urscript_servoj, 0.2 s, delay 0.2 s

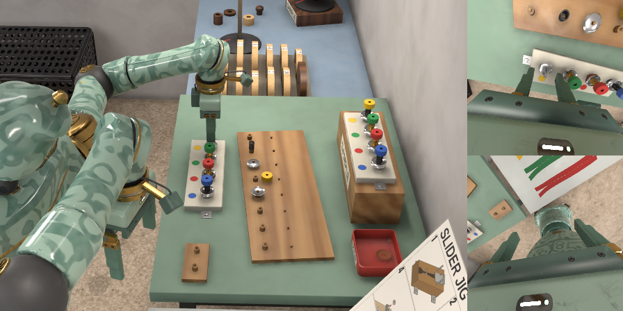R joints 147 8 -86 107 163 -106 133, 348 32 231, 0 0 -100, 0 -100 0, 110. L joints -49 60 87 113 142 -142 67, 274 589 68, 0 0 -100, 32 -95 0, 42. Torso joints 158. Base. Camera 746 -656 1014, -25 75 -61, 95 32 1
servoj([2.5687, 0.1408, -1.5014, 1.8633, 2.8521, -1.8493, 2.3169]) # right
rq_move(0) # right
servoj([-0.8533, 1.0402, 1.5138, 1.9795, 2.4709, -2.4846, 1.1683]) # left
rq_move(157) # left
set_torso([0.158])
set_base([0.000, 0.000, 0.0000])

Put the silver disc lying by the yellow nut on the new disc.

servoj([2.5720, 0.1412, -1.5001, 1.8621, 2.8554, -1.8513, 2.3174]) # right
servoj([-0.9489, 1.2062, 1.6066, 2.0076, 2.5709, -2.4669, 1.3615]) # left
set_torso([0.157])
